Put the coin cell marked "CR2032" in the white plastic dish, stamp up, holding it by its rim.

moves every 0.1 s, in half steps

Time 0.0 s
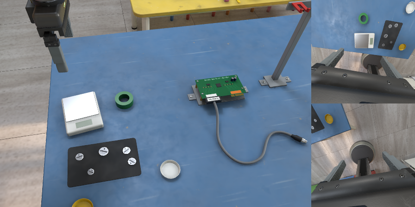C551 R417589249500600500510500401110e427503190 L449600368500600500510500401110e394514393

L500500500500500500493
L508506490500502498500
L522514476499506494479
L541526456500510490500
L557538440500514486484
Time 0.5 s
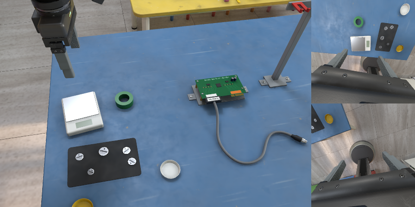C551 R417589249500600500510500401110e427503191 L454603363505600500506500400082e397516391

L565544430499516484500
L567548428497518482486
L567550430497518482500e542532460
L565554432499518480486e542534458
L561558433499516480500e540538459
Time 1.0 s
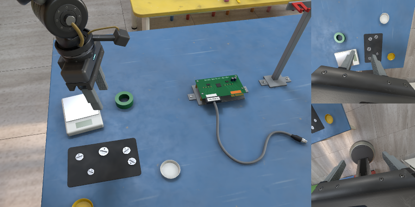C551 R417589249500600500510500401110e427503191 L470616345519598497491499400049e409524380

L560562435497516482486
L556568438497518482500
L555572442499518482497
L546580449499516482500
L541588456499516482500
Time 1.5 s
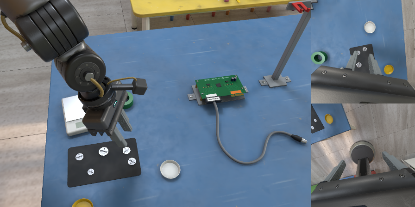C551 R417589249500600500510500401110e427503191 L483634331531595492476499403032e418537370

L529584469497512484500
L519572481
L509550492499502496500e505548493
L504530497
L500514500
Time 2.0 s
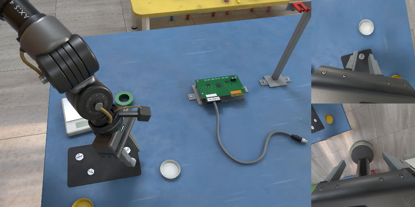C551 R417590249500600500510500401110e427503191 L487648327536593490472500404032e420551367

hold
hold
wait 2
L498514502
L498526502
L498532502
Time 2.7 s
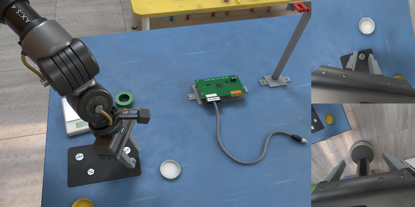C551 R417589249500600500510500401110e427503190 L487651328536593490472500404032e420553367

L500524500
L498516500
L500508500
hold
hold
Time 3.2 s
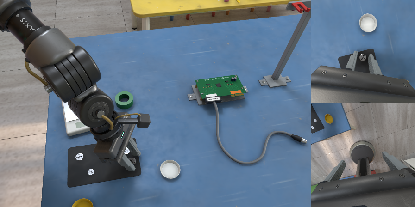C551 R417589249500600500510500401110e427503190 L487654328536593490472500404032e420556367

hold
hold
hold
L500502500500500500496
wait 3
L500502500500500500496
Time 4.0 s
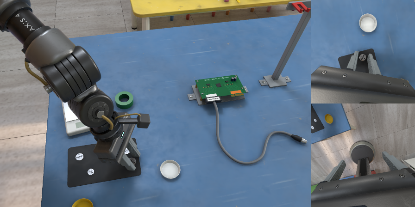C551 R417589249500600500510500401110e427503190 L487654328536593490472500404025e420556367

hold
L500502500500500500496
hold
L500502500500500500496
hold
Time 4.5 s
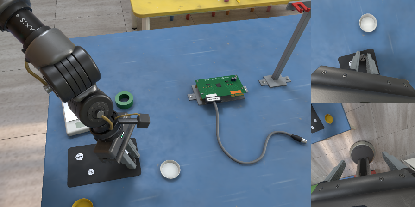C551 R417589249500600500510500401110e427503190 L487654328536593490472500404019e420556367

L500502500500500500496
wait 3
L506482499499500494500
L517464495496502489500
L541450491493502481500
L562452485492502477500e502488498
L580468480492502475500
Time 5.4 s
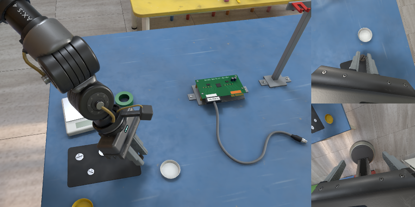C551 R417589249500600500510500401110e427503190 L492647327544589486471500404019e419554369

L585484477494504475500
L574504483494502479500
L555512487495502485500
L529516493
L513512496499500496500
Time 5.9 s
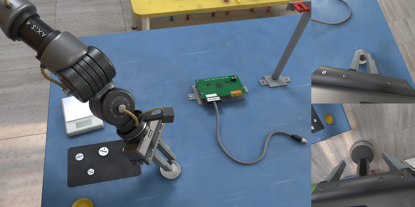C551 R417590249500600500510500401110e427503191 L510646322558579481469500405019e421561362

hold
hold
hold
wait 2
L500512502
L500524502
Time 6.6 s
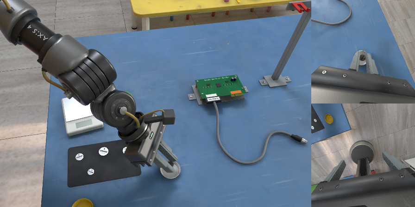C551 R417589249500600500510500401110e427503191 L510647322559579481469500405019e421562361

L500530500
L500524500
L500514500
L500508500
L500502500
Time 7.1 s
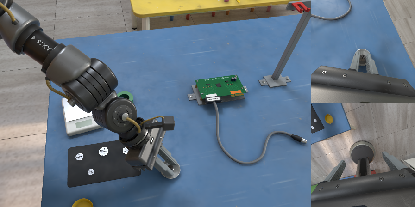C551 R417589249500600500510500401110e427503191 L510653322558579481469500405019e421566360

hold
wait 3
L500500500500500500510
L500500500500500500503
hold
hold
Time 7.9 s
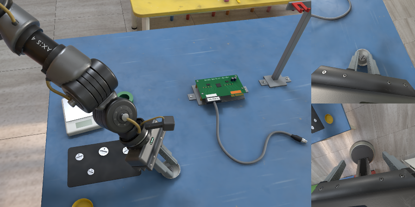C551 R417589249500600500510500401110e427503191 L510653322558579481469500405024e421566360

hold
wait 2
L500492500
L500482500e503482504
L500472500e503474506
L498470500
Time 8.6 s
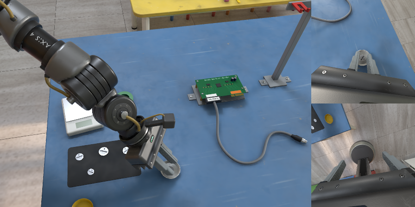C551 R417590249500600500510500401110e427503191 L510650322558579481469500405022e422564360

L500478500
hold
hold
L500500500
hold
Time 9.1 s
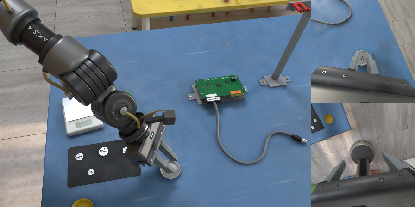C551 R417590249500600500510500401110e427503191 L510648322558579481469500405022e422562361

hold
L494470501500500500510
L489440504500500500526
Re500500498 L477416508e489434541
L466420512500500500513e483434545
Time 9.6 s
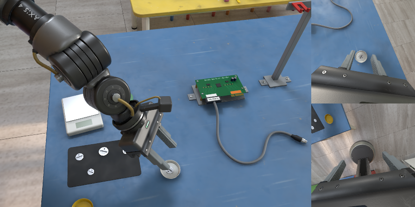C551 R417590249500600500510500401110e427503190 L508638323559579481469500405048e420554366

L464436512e481448544
L469458509e483464533
L481480505
hold
hold
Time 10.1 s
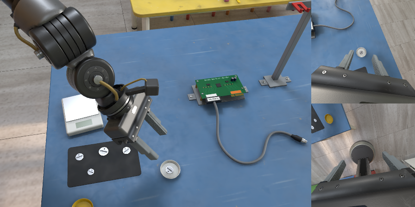C551 R417590249500600500510500401110e427503190 L502628325559579481469500405055e417546373

L500500500
hold
hold
hold
hold
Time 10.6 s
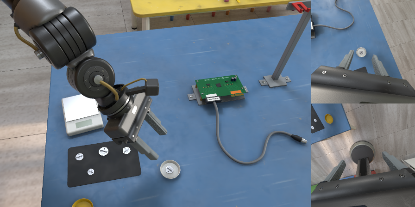C551 R417589249500600500510500401110e427503191 L502628325559579481469500405055e417546373

hold
hold
hold
hold
hold
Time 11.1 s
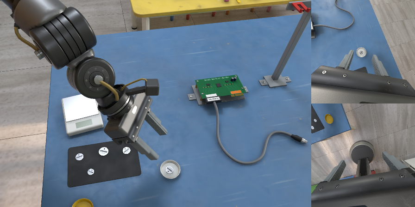C551 R417590249500600500510500401110e427503191 L502628325559579481469500405055e417546373

done
